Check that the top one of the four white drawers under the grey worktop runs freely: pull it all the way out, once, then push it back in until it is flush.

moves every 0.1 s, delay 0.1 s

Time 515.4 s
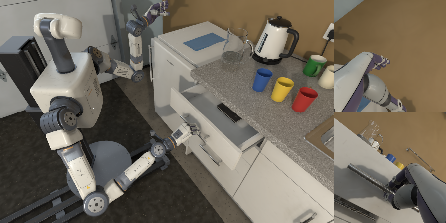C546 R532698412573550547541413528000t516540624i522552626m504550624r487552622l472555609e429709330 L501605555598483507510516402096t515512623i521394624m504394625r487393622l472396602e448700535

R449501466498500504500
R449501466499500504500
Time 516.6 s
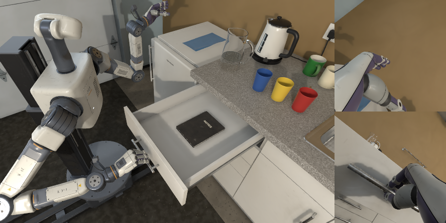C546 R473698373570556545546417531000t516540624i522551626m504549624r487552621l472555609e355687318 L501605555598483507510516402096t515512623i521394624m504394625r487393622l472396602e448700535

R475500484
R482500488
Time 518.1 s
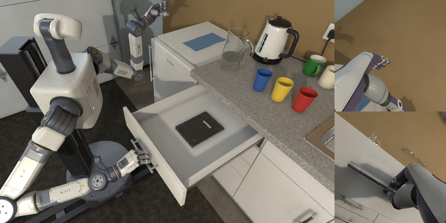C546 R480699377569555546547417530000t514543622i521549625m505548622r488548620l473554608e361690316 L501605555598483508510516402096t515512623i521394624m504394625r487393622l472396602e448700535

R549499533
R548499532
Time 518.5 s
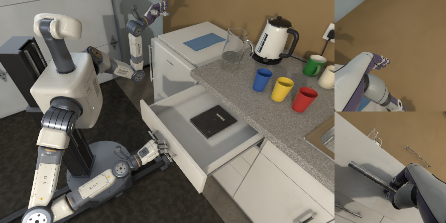C546 R500700390569555546546417530000t514544622i521549625m505548623r488546619l473554608e390698311 L501605555598483508511516402096t515512623i521394624m504394625r487393622l472396602e448700535

R549500533501500498500
R549500533501500498500
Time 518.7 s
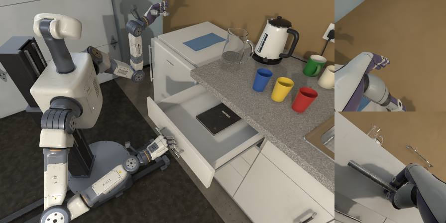C546 R509700397569555546546417530000t514544622i521549625m505548623r488546619l473554608e403701313 L501605555598483508511516402096t515512623i521394624m504394625r487393622l472396602e448700535

R549500533501500498500
R550500533502500497500
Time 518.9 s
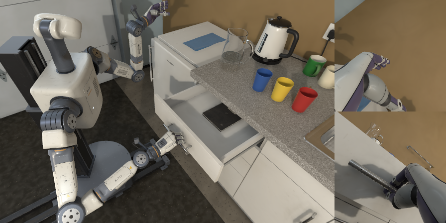C546 R519700403570553547545416529000t514544622i521549625m505548623r488546619l473554608e414704318 L500605555598483508511516402096t515512623i521394624m504394625r487393622l472396602e448700535

R549500533502500496500
R549501533503500496500
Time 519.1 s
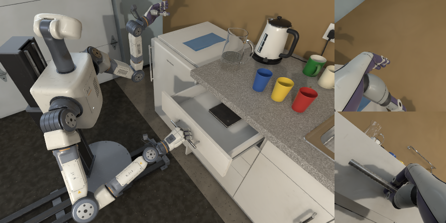C546 R529700409571552547543414528000t513544622i521548625m505549623r488546619l473554608e424707325 L501605555598483508511516402096t515512623i521394624m504394625r487393622l472396602e448700535

R549501533503501495500
R550501533504501495500
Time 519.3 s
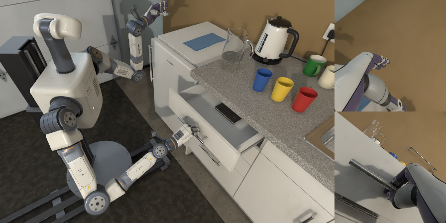C546 R539700416573549548541413527000t513544622i521548625m505549623r488546619l473554608e432711334 L500605555598483508511516402096t515512623i521394624m504394625r487393622l472396602e448700535

R550500533504501494500i498483491r500501500
R550500532504500493500
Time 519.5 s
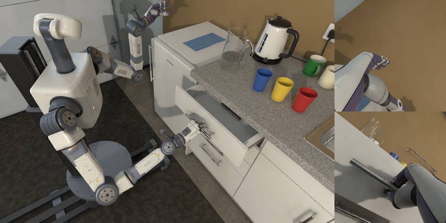C546 R548700422575545549538411525000t513545622i521548625m505549623r488546619l473554608e438714345 L500605555598483508511516402096t515512623i521394624m504394625r487393622l472396602e448700535

R548500531504500493500e526501573
R545501530504500493500i497482491e525494573
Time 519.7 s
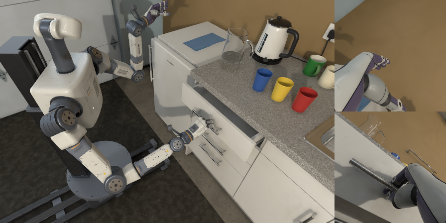C546 R558700428576540550534408522000t513545622i521547624m504549623r488547619l473554608e444715358 L501605555598483508511516402096t515512623i521394624m504394625r487393622l472396602e448700535

R538501526504501494500e523487562
R530501522504501495500
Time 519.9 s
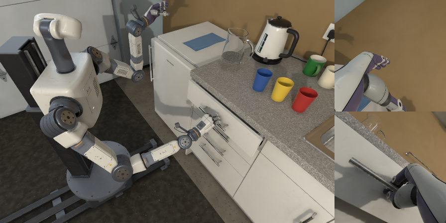C546 R568700434578535552529406520000t513545622i522547624m504549623r488547619l473554608e450714372 L501605555598483508511516402096t515512623i521394624m504394625r487393622l472396602e448700535

R522501516t506525487i497483492m500495498
R517501512501500498500t504517491i498489495m500498499r500501501l500501500e516483516
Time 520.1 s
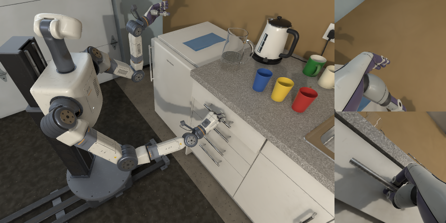C546 R574699439579531552526405517000t513545622i522547625m504549623r488547619l473554608e454710382 L501605555598483508511516402096t515512623i521394624m504394625r487393622l472396602e448700535

R512502508e513486507
R508502506t506528484i498482491m500494497r500499500e509491504
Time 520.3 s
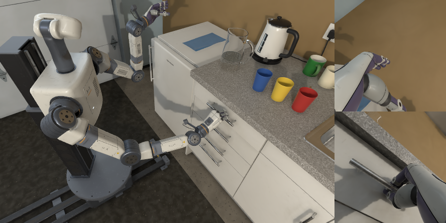C546 R578699441580530553525405516000t513545622i522548625m504550623r488547619l473554608e458707386 L501605555598483508511516402096t515512623i521394624m504394625r487393622l472396602e448700535

Ri497483491e504496503
hold
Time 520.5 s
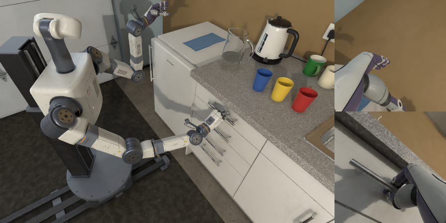C546 R579699442580529553524404516000t513545622i521547624m504550623r488548620l473554608e460705386 L500604555598482508510516402096t515512623i521394624m504394625r487393622l472396602e448700535

R504504501t508528485
Rm502494497
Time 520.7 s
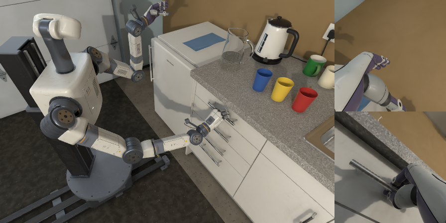C546 R579698443580528553524404516000t512546621i521545624m503550623r488546620l473555608e460705386 L500604555598482508510516402096t515512623i521394624m504394625r487393622l472396602e448700535

hold
Rt504514494i499492497m501497499
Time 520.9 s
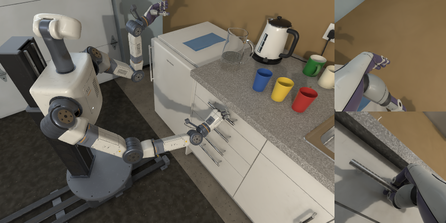C546 R579698443580528553523404516000t512546621i521545624m503550623r488546620l473555608e460705386 L500604555598482508510516402096t515512623i521394624m504394625r487393622l472396602e448700535

R503504501t499500500i499500500m499500500
Rt499498500i500503500m499502500r500502500l500502500
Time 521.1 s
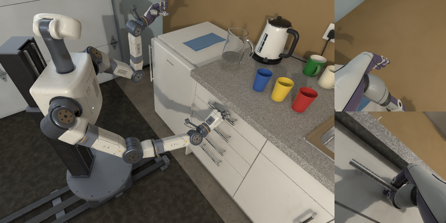C546 R579698442580528553523404516000t512546622i522545624m504550623r488546620l473554608e460705386 L500604555598482508510516402096t515512623i521394624m504394625r487393622l472396602e448700535

R502503501t500497500i500506501m499505500r500505500l500505500e502498496
Rt501490500i502517500m499508500r500513501l500507500e502498495
